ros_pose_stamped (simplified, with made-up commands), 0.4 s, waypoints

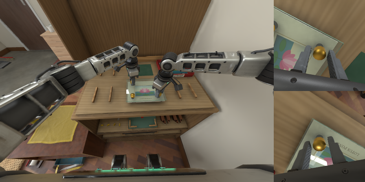R 437 -139 851, 0 0 -100, -70 71 0, 36. L 540 20 851, 0 0 -100, 96 29 -1, 36. Base. Camera 116 -1 1271, 63 -1 -78, -2 -100 0
right_pose: {position: {x: 0.4372, y: -0.1386, z: 0.8506}, orientation: {x: 0.380, y: -0.925, z: 0.002, w: 0.001}}
right_gripper: {position: 0.0361}
left_pose: {position: {x: 0.5395, y: 0.0197, z: 0.8506}, orientation: {x: -0.597, y: -0.802, z: 0.002, w: 0.001}}
left_gripper: {position: 0.0358}
base: {forward: 0.0000, left: 0.0000, turn_left: 0.000}

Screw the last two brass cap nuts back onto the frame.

right_pose: {position: {x: 0.4372, y: -0.1387, z: 0.8511}, orientation: {x: 0.318, y: -0.948, z: 0.002, w: 0.001}}
right_gripper: {position: 0.0181}
left_pose: {position: {x: 0.5396, y: 0.0201, z: 0.8504}, orientation: {x: -0.649, y: -0.761, z: 0.002, w: 0.001}}
left_gripper: {position: 0.0178}
